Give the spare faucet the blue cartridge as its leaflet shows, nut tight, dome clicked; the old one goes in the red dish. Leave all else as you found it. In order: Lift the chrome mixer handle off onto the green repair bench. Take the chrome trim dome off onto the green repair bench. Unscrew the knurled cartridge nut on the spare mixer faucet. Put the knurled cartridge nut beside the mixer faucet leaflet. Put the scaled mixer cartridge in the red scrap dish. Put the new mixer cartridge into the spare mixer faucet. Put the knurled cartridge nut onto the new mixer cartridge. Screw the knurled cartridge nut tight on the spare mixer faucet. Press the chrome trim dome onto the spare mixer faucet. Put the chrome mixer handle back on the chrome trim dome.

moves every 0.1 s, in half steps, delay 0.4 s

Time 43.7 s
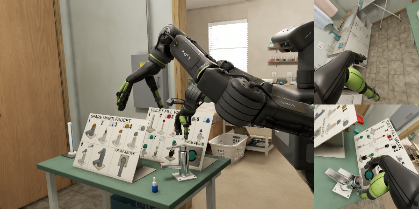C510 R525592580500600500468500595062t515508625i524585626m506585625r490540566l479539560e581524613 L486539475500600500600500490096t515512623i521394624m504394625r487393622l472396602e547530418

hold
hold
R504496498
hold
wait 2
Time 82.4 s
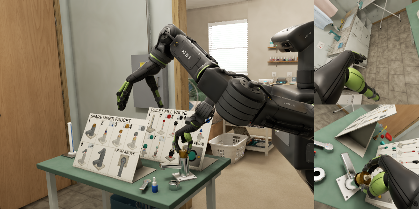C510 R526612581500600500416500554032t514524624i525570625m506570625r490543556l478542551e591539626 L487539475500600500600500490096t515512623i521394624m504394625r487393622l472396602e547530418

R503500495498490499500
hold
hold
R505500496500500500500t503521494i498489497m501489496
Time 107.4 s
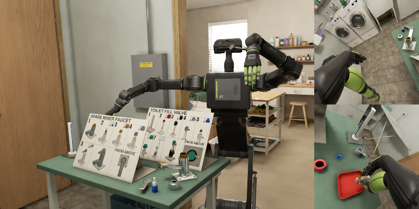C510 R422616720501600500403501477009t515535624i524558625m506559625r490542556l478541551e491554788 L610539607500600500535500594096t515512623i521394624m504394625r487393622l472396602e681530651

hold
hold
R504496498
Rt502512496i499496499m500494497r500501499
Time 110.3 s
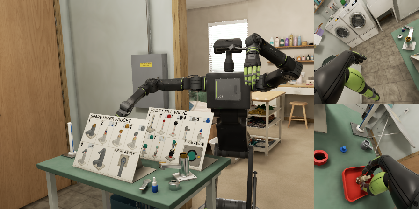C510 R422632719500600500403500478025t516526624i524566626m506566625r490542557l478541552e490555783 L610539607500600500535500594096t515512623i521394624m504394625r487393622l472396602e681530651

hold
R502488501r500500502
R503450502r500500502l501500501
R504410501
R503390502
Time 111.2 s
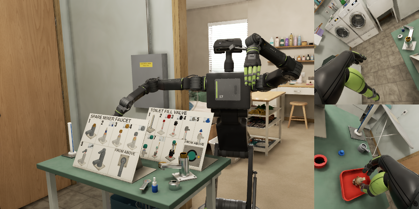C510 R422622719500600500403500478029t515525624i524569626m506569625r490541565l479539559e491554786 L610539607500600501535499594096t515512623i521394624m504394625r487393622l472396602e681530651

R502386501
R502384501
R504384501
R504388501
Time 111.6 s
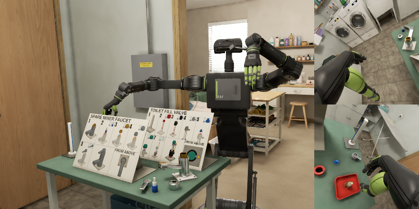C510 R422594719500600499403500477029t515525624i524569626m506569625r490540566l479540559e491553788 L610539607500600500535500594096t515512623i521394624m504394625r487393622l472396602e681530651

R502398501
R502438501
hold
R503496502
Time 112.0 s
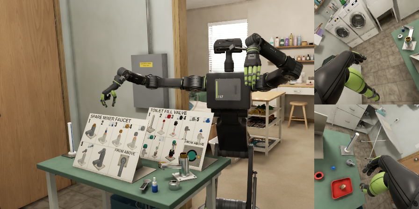C510 R422570720500600499403500477029t515525624i524569626m506569625r490540566l479540559e490547782 L610539607500600500535500594096t515512623i521394624m504394625r487393622l472396602e681530651

hold
hold
B501502499
B503505496
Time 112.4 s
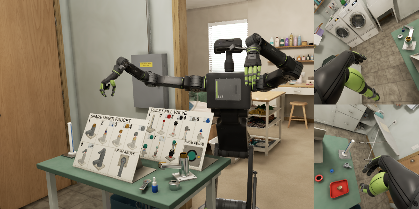C510 R422559720500600500403500477029t515525624i524569626m506569625r490540566l479540559e490545779 L610539607500600501535500594096t515512623i521394624m504394625r487393622l472396602e681530651

B506510492
B508514489
B510517487
B512521484
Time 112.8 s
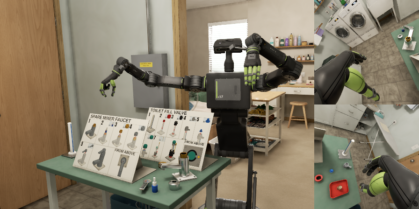C510 R422560720500600500403500477029t515525624i524569626m506569625r490540566l479540559e490545779 L610539607500600500535500594096t515512623i521394624m504394625r487393622l472396602e681530651

B514524481
B516528478
B519531475
B521535473
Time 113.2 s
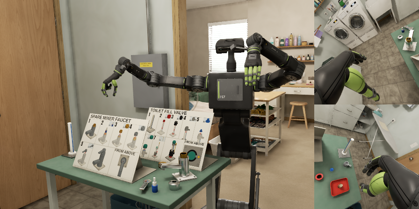C510 R425560721500600500402500480029t515525624i524569626m506569625r490540566l479540559e495545778 L610539603500600500538500593096t515512623i521394624m504394625r487393622l472396602e682530644

B523538470
B524541468
B527544465
B528547463
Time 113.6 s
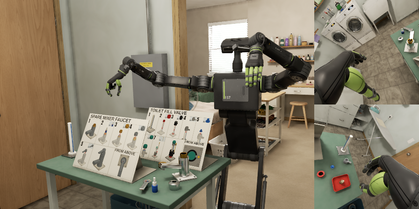C510 R432560723500600500401500487029t515525624i524569626m506569625r490540566l479540559e505545776 L608539593500600500544500590096t515512623i521394624m504394625r487393622l472396602e683530630

B530549461
B532552458
B533554457
B535556455
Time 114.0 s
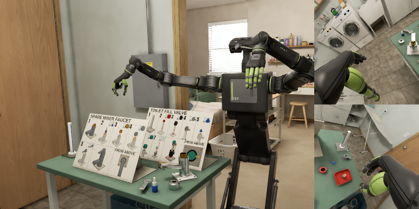C510 R442560725500600500400500496029t515525624i524569626m506569625r490540566l479540559e520545770 L605539579500600500552500585096t515512623i521394624m504394625r487393622l472396602e683530608

B536558454
B537560452
B537560452
B539562451
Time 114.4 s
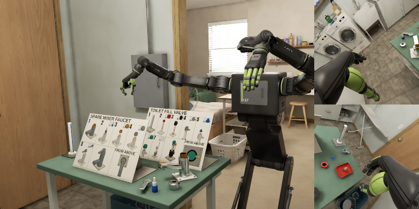C510 R455560727500600500400500509029t515525624i524569626m506569625r490540566l479540559e538545762 L599539562500600500562500578096t515512623i521394624m504394625r487393622l472396602e680530581

B539563450
B540564449
B540563449
B541565448
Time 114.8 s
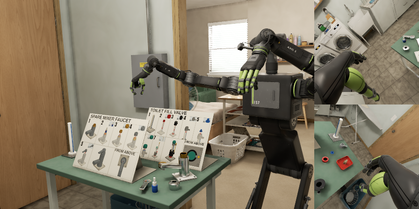C510 R470559726500600500403500523029t515525624i524569626m506569625r490540566l479540559e557545750 L590539542500600501573500569096t515512623i521394624m504394625r487393622l472396602e672530551

B540564448
B540564449
B540564449
B540564449
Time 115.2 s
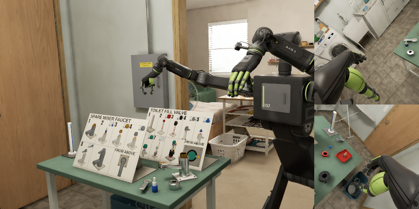C510 R486559723500600500407500537029t515525624i524569626m506569625r490540566l479540559e576545733 L576539523500600500582500557096t515512623i521394624m504394625r487393622l472396602e659530519

B539562450
B538562451
B538561451
B536558453
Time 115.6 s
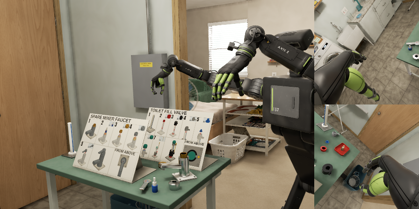C510 R502560718500600499414500551029t515525624i524569626m506569625r490540566l479540559e592545714 L560539507500600500590500543096t515512623i521394624m504394625r487393622l472396602e641530489

B535557454
B535556455
B533554458
B531551460
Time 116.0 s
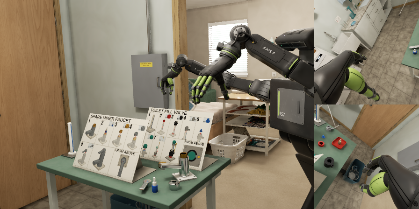C510 R516559711500600500423500563029t515525624i524569626m506569625r490540566l479540559e604545693 L542539493500600500596500529096t515512623i521394624m504394625r487393622l472396602e619530464

B530549461
B528547463
B526544465
B525540468
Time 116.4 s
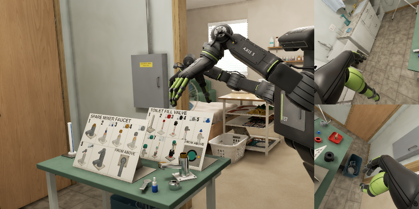C510 R529560701500600500433500574029t515525624i524569626m506569625r490540566l479540559e614545669 L522539482500600500599499515096t515512623i521394624m504394625r487393622l472396602e592530440

B523538470
B520535473
B518530476
B516527478
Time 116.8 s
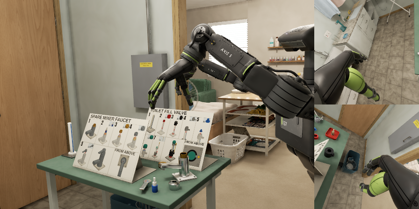C510 R536560694500600500440500580029t515525624i524569626m506569625r490540566l479540559e618545656 L508539477501600500600499505096t515512623i521394624m504394625r487393622l472396602e577530430

B514524481
B512521484
B510516487
B507512491
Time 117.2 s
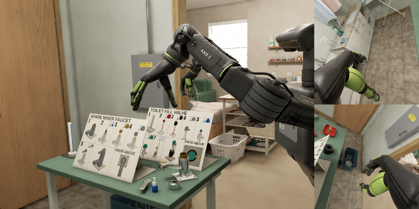C510 R542559688500600500447500585029t515525624i524569626m506569625r490540566l479540559e620545643 L496539473501600500600499497096t515512623i521394624m504394625r487393622l472396602e560530421

B505509493
B503505496
hold
hold
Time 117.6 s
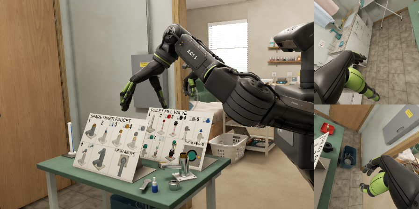C510 R545559684500600500452500588029t515525624i524569626m506569625r490540566l479540559e622545635 L489539472501600500600499492096t515512623i521394624m504394625r487393622l472396602e550530416

R492484473500508500500
R479470439500516500500
R463468403502520501500
R456478381500522500500
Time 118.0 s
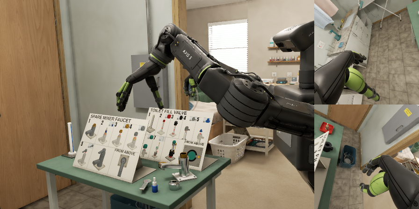C510 R546559683500600500453500588029t515525624i524569626m506569625r490540566l479540559e622545632 L487539471501600500600500490096t515512623i521394624m504394625r487393622l472396602e548530415

R453490372500520500500
R453498372498520499500
R453502375498518499500
R453506375498518499500e435468474
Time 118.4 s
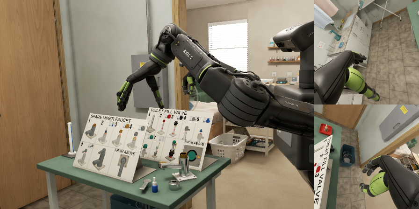C510 R542556672499600500461500592029t515525624i524569626m506569625r490540566l479540559e619543632 L487539472500600500600500491096t515512623i521394624m504394625r487393622l472396602e548530415

R453510372498518499500e432464467
R453514372498516499500e431454459
R454518373498516499500e435442450
R455522376500518500500e431436437
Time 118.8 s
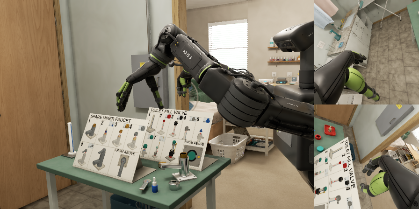C510 R531555645499600501476499597029t515525624i524569626m506569625r490540566l479540559e608539629 L487539472501600500600500491096t515512623i521394624m504394625r487393622l472396602e548530415

R455526379499518502500e431436425
R455532379497516500500e427442412
R457536380497516500500e424458406
R458540383500516500500e422486406
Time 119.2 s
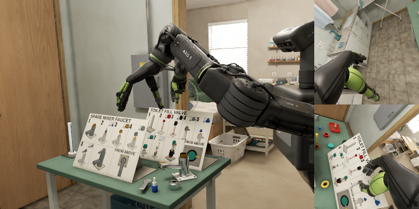C510 R519559615500600501490500599029t515525624i524569626m506569625r490540566l479540559e590525617 L487539472500600500600500491096t515512623i521394624m504394625r487393622l472396602e548530415

R458550385500516500500e420512408
R459558388499516502500
R461566395499516502500
R464574402500516500500
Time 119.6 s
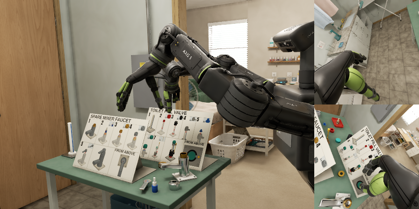C510 R510566592500600500501500600029t515525624i524569626m506569625r490540566l479540559e579516603 L487539471500600500600500491096t515512623i521394624m504394625r487393622l472396602e548530415

R467588411500514500500
R471598419499514502500
R479606436499512502500
R484614450499512502500
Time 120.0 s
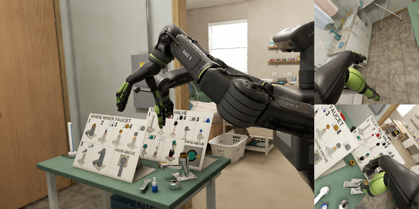C510 R501579568500600500513500599029t515525624i524569626m506569625r490540566l479540559e562521584 L487539471500600500600500491096t515512623i521394624m504394625r487393622l472396602e548530415

R489612470499510502500
R495598487499506502500
R501558496
R504518501
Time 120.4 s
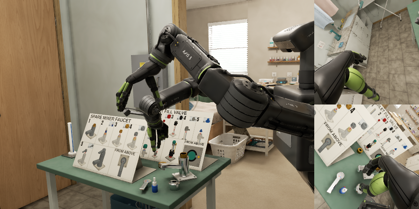C510 R494600550501600500524500597029t515525624i524569626m506569625r490540566l479540559e552536566 L487539471500600500600500491096t515512623i521394624m504394625r487393622l472396602e548530415

hold
hold
hold
hold
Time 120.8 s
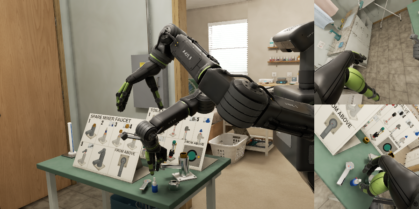C510 R492620546501600500529500596029t515525624i524569626m506569625r490540566l479540559e549550557 L487539471501600500600500491096t515512623i521394624m504394625r487393622l472396602e548530415

R502498504
R504498505
hold
hold
hold
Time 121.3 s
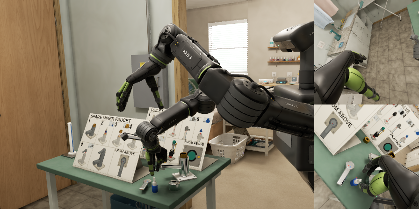C510 R492620546500600500529500596029t515525624i524569626m506569625r490540566l479540559e549550558 L487539471500600500600500491096t515512623i521394624m504394625r487393622l472396602e548530415

R504514501t500502500i500498500m500498500
R506532499t500504499m500499500
R506544499t500501500m500499500
R504544501t500504500i499498500m500499500
R504536501t500499501i499500500
